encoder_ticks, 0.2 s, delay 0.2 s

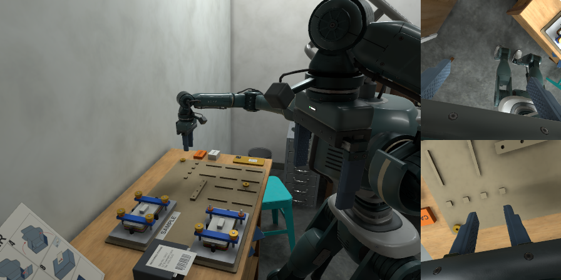R joints 70 72 -63 83 -97 98 39, 456 -489 157, 0 0 -100, 50 87 -1, 37. L joints 152 60 -111 104 -52 115 -133, 331 301 435, 0 0 -100, 0 -100 0, 110. Torso joints 404. Base. Camera 549 628 649, -16 -91 -39, -98 18 -3
2847,2867,1331,2996,943,3157,2495,37,3772,2729,790,3234,1458,3352,540,110,404,0,0,2048

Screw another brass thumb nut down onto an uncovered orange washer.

2907,2809,1334,2702,876,3171,2159,37,3771,2728,789,3233,1458,3352,539,110,404,0,0,2048
